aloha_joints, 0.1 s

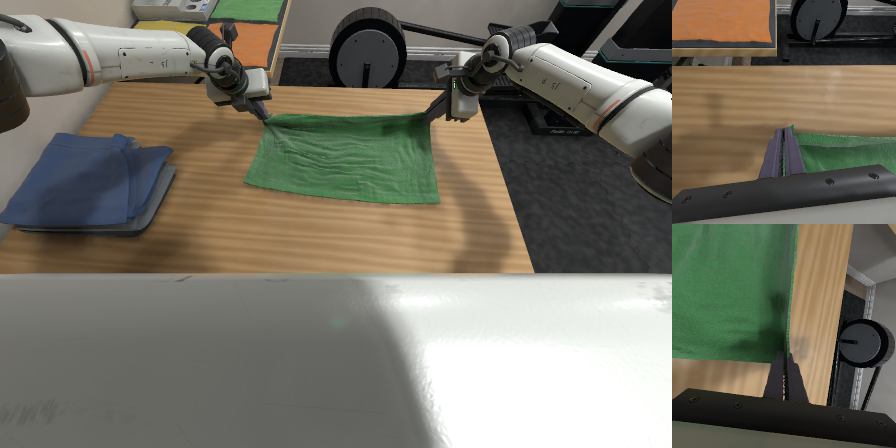R joints 72 32 -79 56 -104 55 -67, 704 -251 849, 43 16 -89, 90 -3 44, 3. L joints 91 21 -122 55 -87 39 46, 719 204 846, 49 -6 -87, 6 -99 10, 5. Torso joints 375. Base. Head 0 63. Camera 133 0 1324, 45 0 -89, 0 -100 0
[1.589, 0.369, -2.136, 0.968, -1.523, 0.676, 0.795, 0.04, 1.264, 0.566, -1.383, 0.975, -1.818, 0.961, -1.171, 0.03, 0.375, 0.000, 0.000, 0.000, -0.001, 1.099]

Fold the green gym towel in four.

[1.573, 0.358, -2.143, 0.930, -1.524, 0.691, 0.777, 0.05, 1.257, 0.555, -1.382, 0.951, -1.815, 0.950, -1.186, 0.03, 0.375, 0.000, 0.000, 0.000, -0.001, 1.098]
